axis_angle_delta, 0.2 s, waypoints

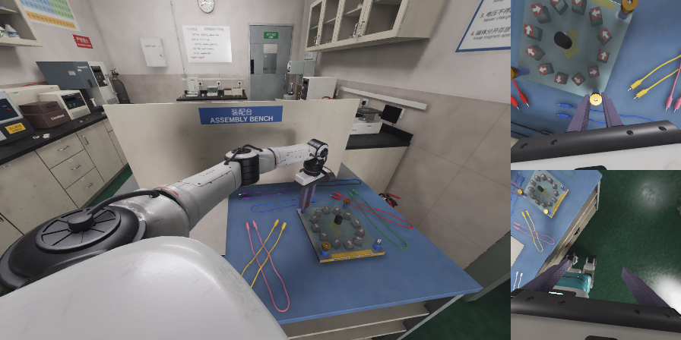R 335 -164 525, 0 0 -100, 0 -100 0, 128. L 615 384 64, 0 0 -100, -100 5 0, 27. Base. Head 54 32. Camera 123 72 575, 50 68 -53, 81 -59 0

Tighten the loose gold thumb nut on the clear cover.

right position: 0.0 0.0 0.0
left position: -0.1 -0.1 0.0; rotation: -0.01 0.00 -1.00 29.6; gripper: 0.0
base: 0.0 0.0 0.0
